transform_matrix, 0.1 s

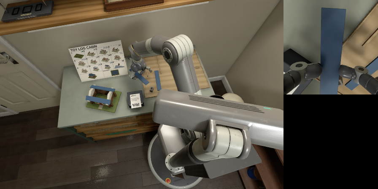R 599 178 135, -3 4 -100, 45 -89 -5, 27, tips 0 -27 158, 30 100 174, 0 24 161, -30 101 173. Base. Camera -70 266 1137, 45 -6 -89, -27 -96 -7
matrix: 0.894 0.446 -0.026 0.599 0.447 -0.894 0.040 0.178 -0.005 -0.048 -0.999 0.135; gripper: 0.027; thumb: 0.000 -0.027 0.158; index: 0.030 0.100 0.174; middle: 0.000 0.024 0.161; ring: -0.030 0.101 0.173
base: 0.000 0.000 0.000

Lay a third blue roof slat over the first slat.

matrix: 0.823 0.566 -0.037 0.592 0.567 -0.822 0.055 0.241 0.001 -0.066 -0.998 0.139; gripper: 0.013; thumb: 0.000 -0.012 0.150; index: 0.030 0.097 0.176; middle: 0.000 0.000 0.148; ring: -0.030 0.097 0.175
